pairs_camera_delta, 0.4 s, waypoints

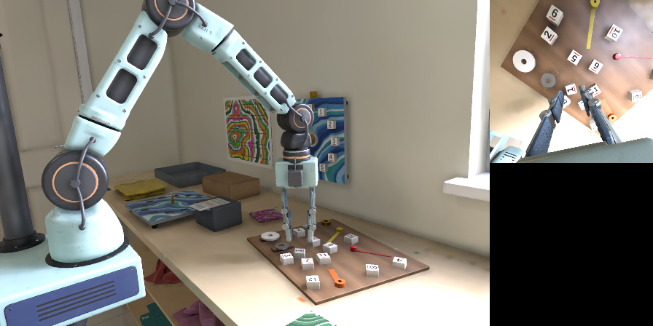R 135 170 845, 7 98 19, 97 -2 -25, 37. Base. Camera 404, -7 -98 -18

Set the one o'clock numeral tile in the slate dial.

position x=+1 y=+35 z=+4 rotation rx=-0.1 ry=+0.0 rz=+0.1 | base forward=+0 left=+0 turn_left=+0.0
